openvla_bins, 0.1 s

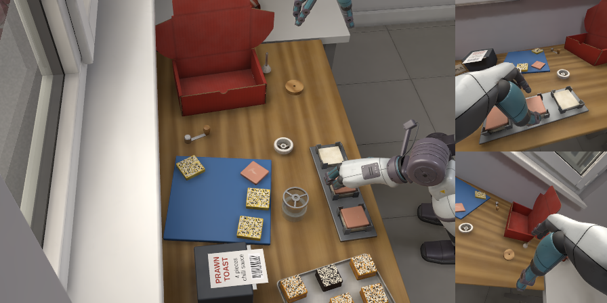R 271 -367 1509, 1 64 77, -99 -10 10, 119, tips 21 -14 152, 30 130 154, 6 130 155. L 303 71 1390, -10 24 97, 98 -13 13, 39, tips 22 -16 153, 21 -98 155, 9 -54 88. Base. Camera 1182, -1 -64 -77

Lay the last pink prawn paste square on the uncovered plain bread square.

128 128 128 128 128 128 255 128 128 128 128 128 128 128 128 128 123 125 126 126 126 124 91 128 127 128 128 128 128 128 128 128 128 128 128
